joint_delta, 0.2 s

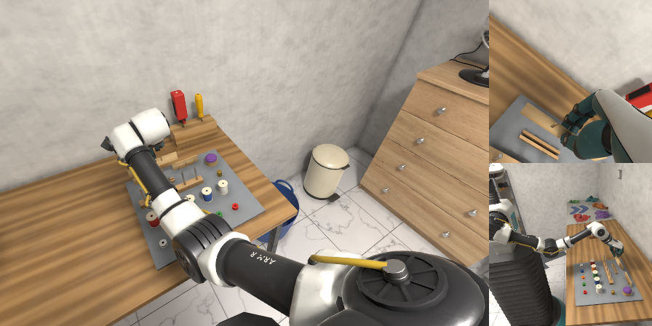R joints 48 -10 64 -14 -74 9, 678 -149 926, 0 0 -100, 100 -7 0, 0, tips 15 41 124, 23 55 125, 6 55 125, -10 43 56, -22 42 51. Torso joints 348. Base. Head -37 43. Camera 77 -52 1453, 56 -44 -70, -60 -80 2

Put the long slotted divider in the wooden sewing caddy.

R503497491496504503501t501515494i499493497m500493497r500500500l501499500 B505510512 E501500
